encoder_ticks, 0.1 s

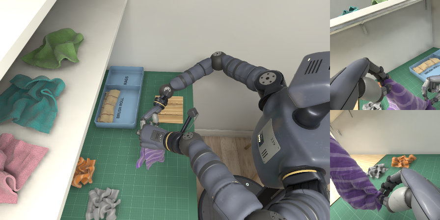R joints 57 59 -74 95 132 -29 -3, 547 -140 928, -20 81 -55, 96 28 6, 0, tips 15 40 123, 23 55 124, 6 56 125, -10 43 56, -22 42 51. L joints 136 27 -127 119 48 -37 118, 542 -9 1126, 25 -40 -88, -93 16 -34, 0, tips 15 -41 123, 23 -54 125, 6 -55 124, -10 -43 56, -22 -42 51. Torso joints 679. Base. Camera 463 447 1840, 3 -63 -78, -100 -4 0
2695,2714,1209,3127,3551,1717,2012,0,15,40,123,23,55,124,6,56,125,-10,43,56,-22,42,51,3593,2353,604,3398,2592,1633,3389,0,15,-41,123,23,-54,125,6,-55,124,-10,-43,56,-22,-42,51,679,0,0,2048

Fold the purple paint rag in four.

2675,2700,1214,3122,3560,1735,2011,0,15,47,121,23,52,123,6,53,123,-11,42,56,-21,42,51,3600,2349,600,3395,2602,1636,3379,0,16,-48,120,23,-51,123,6,-53,123,-10,-44,56,-21,-42,50,679,0,0,2048
